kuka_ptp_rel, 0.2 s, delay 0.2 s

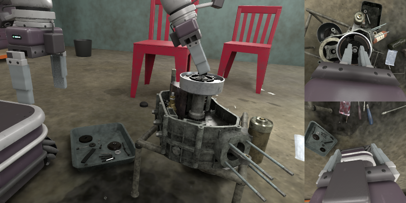R joints -20 19 35 95 0 31 20, 408 -65 415, 0 0 -100, 0 -100 0, 94. L joints -6 70 -7 53 -4 36 7, 732 131 455, 48 -1 -87, -2 -100 0, 23. Torso joints 218. Camera 708 -422 559, -18 92 -36, 98 21 5

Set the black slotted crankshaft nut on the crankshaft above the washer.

L: PTP_REL {A1 1.56, A2 1.28, A3 -0.40, A4 -2.29, A5 7.19, A6 3.16, A7 -14.47}
L: GRIP(14.9)
